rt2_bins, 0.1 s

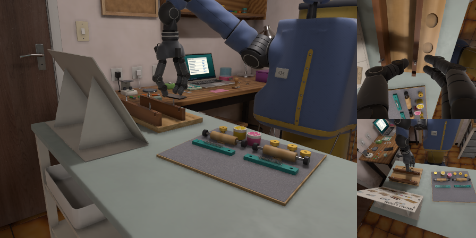R 638 -209 121, -3 0 -100, -100 1 3, 36, tips 0 -30 177, 15 28 178, -15 28 178. Base. Camera 1281 591 319, -62 -73 -29, -76 64 0

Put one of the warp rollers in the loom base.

0 128 150 126 128 127 130 192 128 128 128 128 128 128 128 128 128 128 128 128
